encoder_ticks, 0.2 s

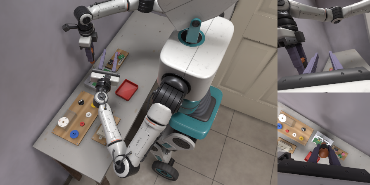R joints 96 -9 -84 51 89 -95 36, 528 82 985, 5 1 -100, 41 -91 1, 33. L joints 9 49 -26 122 -55 28 -84, 430 46 1018, 37 -93 5, -91 -37 -20, 46. Torso joints 347. Base. Camera -59 656 1887, 25 -47 -85, -88 -47 -1
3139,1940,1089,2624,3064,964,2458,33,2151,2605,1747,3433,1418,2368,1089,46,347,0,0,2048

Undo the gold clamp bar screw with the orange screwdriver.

3136,1933,1087,2616,3063,964,2142,0,2151,2604,1747,3432,1418,2369,1088,46,347,0,0,2048
